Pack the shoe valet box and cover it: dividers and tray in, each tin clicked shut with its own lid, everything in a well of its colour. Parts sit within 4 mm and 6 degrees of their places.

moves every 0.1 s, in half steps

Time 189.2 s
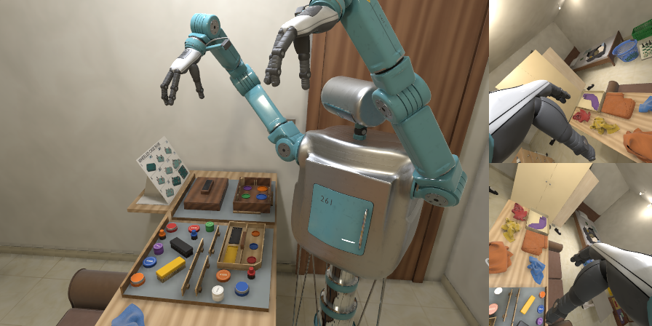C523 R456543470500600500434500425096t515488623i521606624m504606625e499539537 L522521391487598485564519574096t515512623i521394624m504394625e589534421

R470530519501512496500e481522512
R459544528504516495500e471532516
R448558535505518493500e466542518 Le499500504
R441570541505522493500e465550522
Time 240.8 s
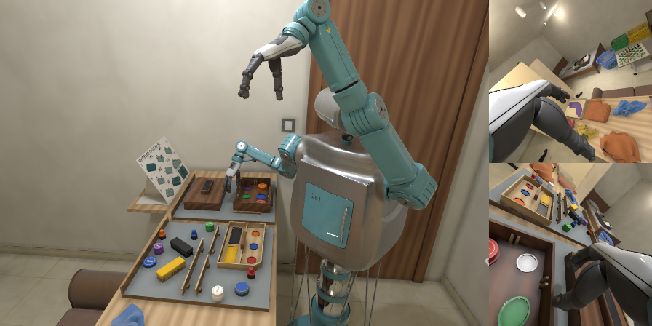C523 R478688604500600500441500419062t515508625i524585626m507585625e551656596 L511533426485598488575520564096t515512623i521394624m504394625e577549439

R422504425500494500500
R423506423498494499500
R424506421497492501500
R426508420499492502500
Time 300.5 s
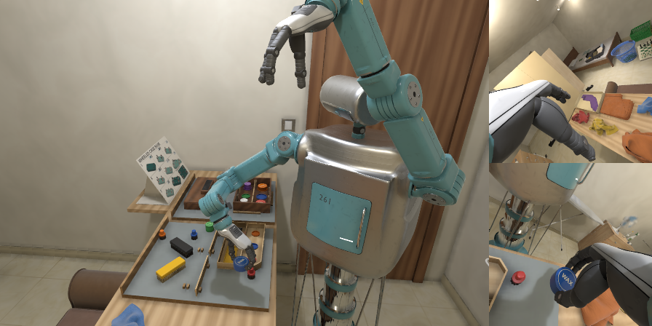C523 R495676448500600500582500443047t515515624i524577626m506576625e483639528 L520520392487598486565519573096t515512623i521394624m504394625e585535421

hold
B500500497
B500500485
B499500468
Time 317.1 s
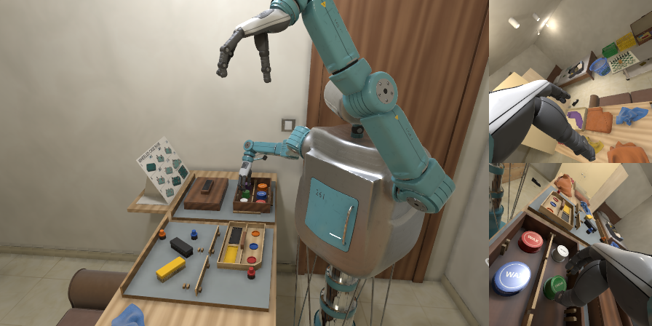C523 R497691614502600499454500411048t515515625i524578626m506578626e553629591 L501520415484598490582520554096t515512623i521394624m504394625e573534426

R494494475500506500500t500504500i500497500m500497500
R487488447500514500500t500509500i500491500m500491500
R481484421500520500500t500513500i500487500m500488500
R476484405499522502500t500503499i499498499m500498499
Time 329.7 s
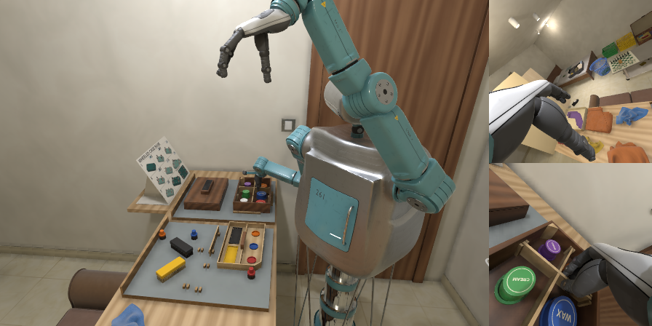C523 R515699625498600504509496600000t515538624i524553625m506553625e576657559 L501520415484598490582519554096t515512623i521394624m504394625e573534426

hold
R500500500t501508497i499495498m500497498
R500498500t501500500i500499500m500499500
Rt500499500i500501500m500501500
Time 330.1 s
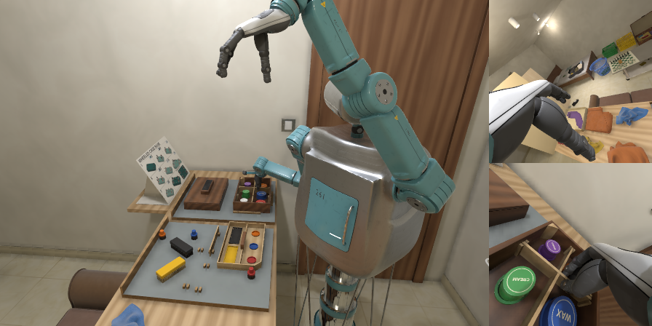C523 R515699625498600504509496600001t515537624i524553626m506553625e576657559 L501520415484598490582519554096t515512623i521394624m504394625e573534426

R500496500t500499500i500502500m500502500
R500492500t500498500i500503500m500502500
R500488500t500498500i500503500m500503500
R494472494500498500500t500492500i500511500m500509500
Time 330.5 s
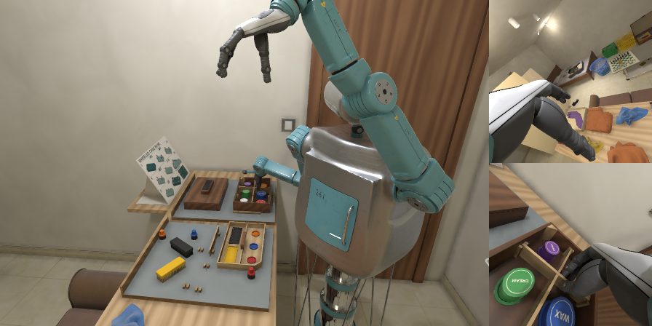C523 R515697625498600504509496600006t515535624i524556626m506556625e576657559 L501520415484598490582519554096t515512623i521394624m504394625e573534426

R482456483500492500500t500494500i500509500m500509500
R458462462500482500500
R438478441501472498500
R428488426498468499500e485504501
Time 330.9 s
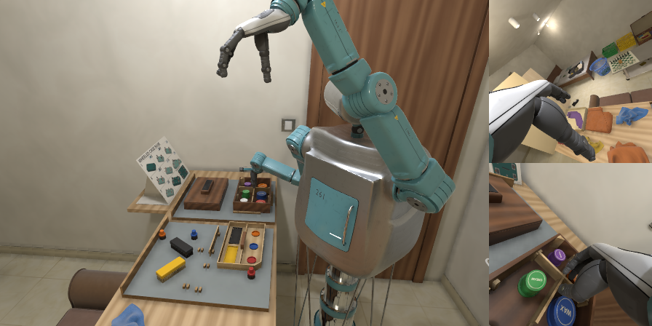C523 R507690618498600504496496600020t515529624i524565626m506564625e574657560 L501520415484598490582520554096t515512623i521394624m504394625e573534426

R429490425498466499500e484502505
R432490421498464499500e482504502
R435492418498464499500e480506502
R438494417498466499500e479506499 Le502498501
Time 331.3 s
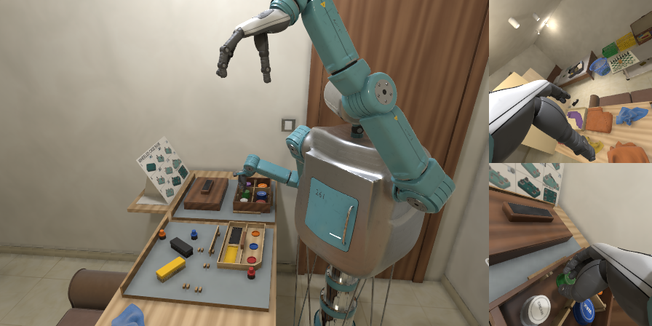C523 R492688601498600503471497596021t515529624i524565626m506564625e571658561 L501520415484598490582519554096t515512623i521394624m504394625e573534426

R440498416498466499500e479506499
R444500411498464499500e479506499 Le497502497
R447500408498462499500e477506498
R454504408498464499500e478506497
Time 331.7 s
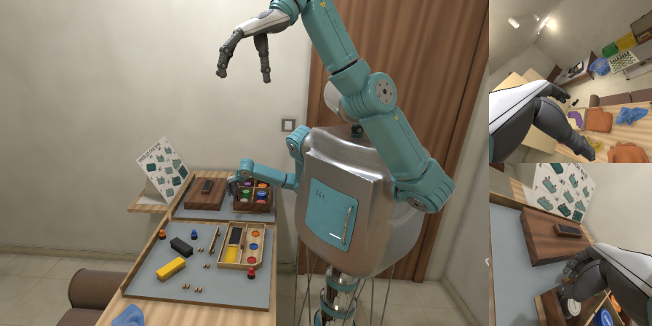C523 R480688582498600502447497584021t515529624i524565626m506564625e565659560 L501520415484598490582519554096t515512623i521394624m504394625e573535426

R456508407498464499500 Le500500500
R459508405498464499500
R464508403498464499500
R466508402498464499500
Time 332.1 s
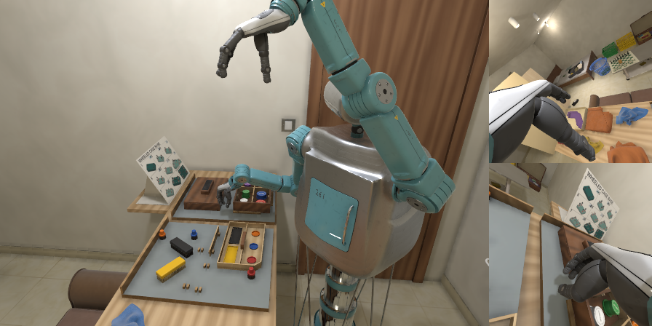C523 R471690561499600501426498567021t515529624i524565626m506564625e560661559 L501520415484598490582519554096t515512623i521394624m504394625e573535426

R471508401498464499500
R476506399498464499500
R478506397498464499500
R483504397498464499500e468506489
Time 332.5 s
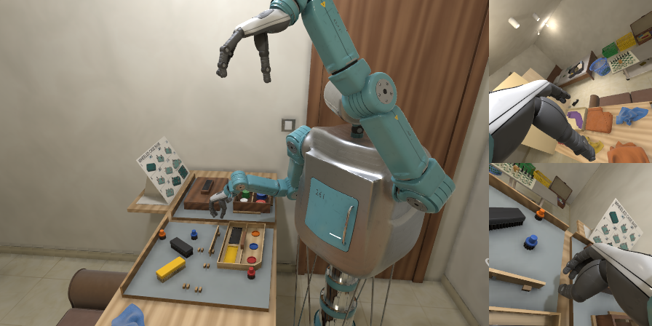C523 R466691540499600500411499546021t515529624i524565626m506564625e553663556 L501520415484598490582520554096t515512623i521394624m504394625e573535426

R487502398500464500500e466504488
R491500397500466500500e466506482
R495502399498468499500
R497500412498472499500
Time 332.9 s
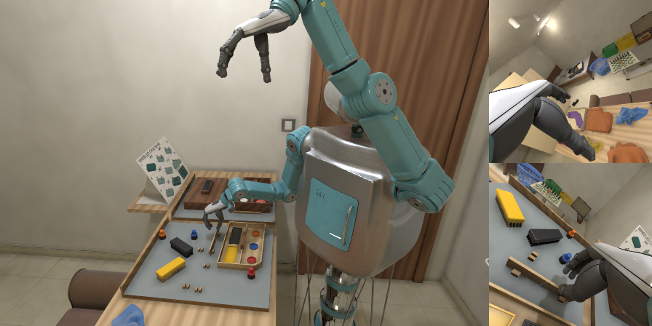C523 R464691518499600500402499522021t515529624i524565626m506564625e546664552 L501520415484598490582519554096t515512623i521394624m504394625e572535426

R498500432498478499500
R500500462498488499500
R500500487
hold
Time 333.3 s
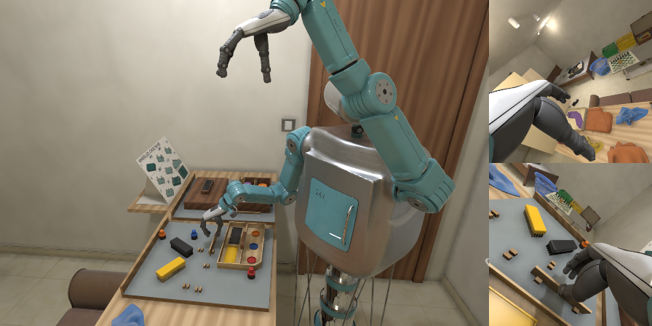C523 R464691508500600500401500512021t515529624i524565626m506564625e543665549 L501520415484598490582519554096t515512623i521394624m504394625e572535426

R500500500500500500500
R500504500t500503500i500496500m500497500
R500524500t500505500i500494500m500495500
R502544501i500493500m500495500
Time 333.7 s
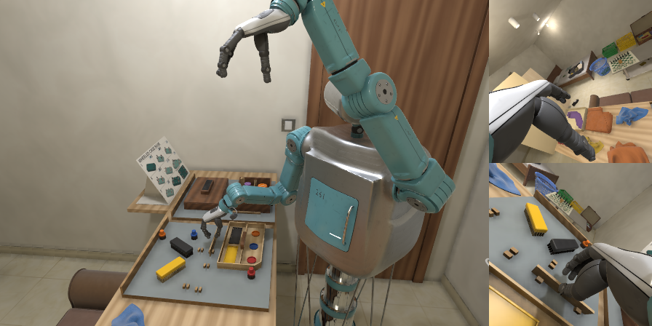C523 R463695508500600500401500512014t516532624i524561626m506561625e544665549 L501520415484598490582519554096t515512623i521394624m504394625e572535426

R502546501t500504500i500493499m500495500
R500536500t500504500i500493499m500495500
R500518500i500494500m500495500
R500506500t499504500i500495500m500495500
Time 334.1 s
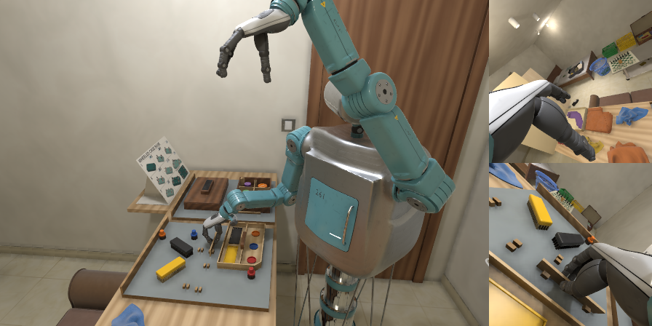C523 R464701508500600500401500511004t516536624i525554626m506555626e546666548 L501520415484598490582519554096t515512623i521394624m504394625e572535426

Rt499504500i499500500m500495500
Rt500503499i499497499m500499499
Rt501509497i498495498m500497498
Rt502515494i498491497m499494496
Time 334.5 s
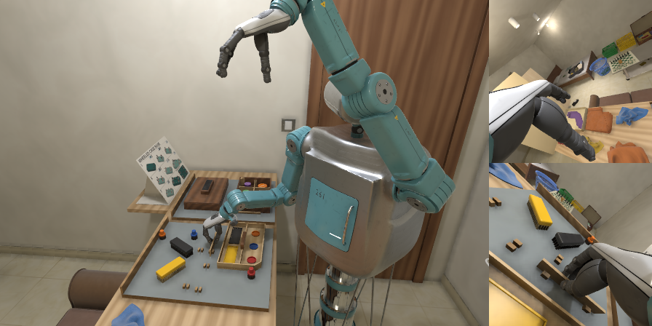C523 R464701508500600500401500511001t515537624i524553626m506554625e546666548 L501520415484598490582519554096t515512623i521394624m504394625e572535426

Rt502516494i498491496m499493496
Rt502516494i498490496m499492496
R500498500i497490496
R500488500
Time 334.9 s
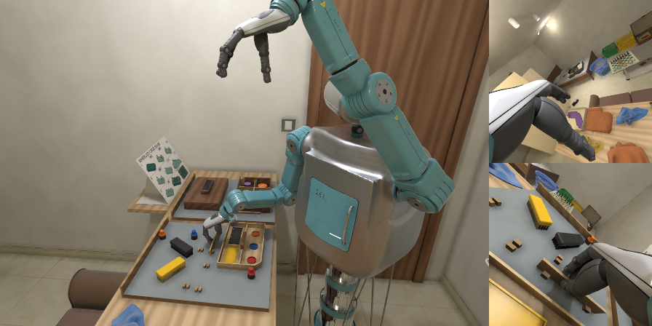C523 R464701508500600500401500512000t515538624i524553626m506553625e546666548 L501520415484598490582519554096t515512623i521394624m504394625e572535426

R500474500
R500454500
R501442504501498498500
R500456525501490498500
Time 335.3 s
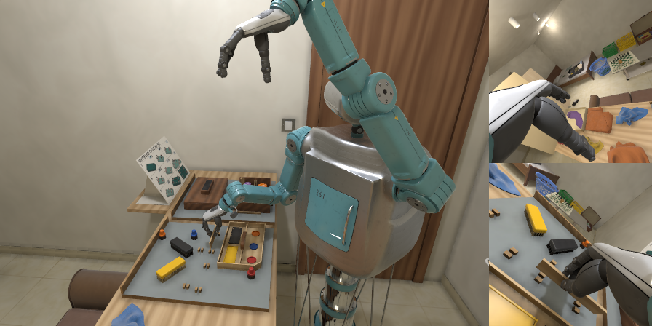C523 R464691509500600500401500510000t515538624i523553626m506553625e544665549 L501520415484598490582519554096t515512623i521394624m504394625e572535426

R499478551500480500500
R504488575500470500500
R507488591500464500500
R508488594501462498500
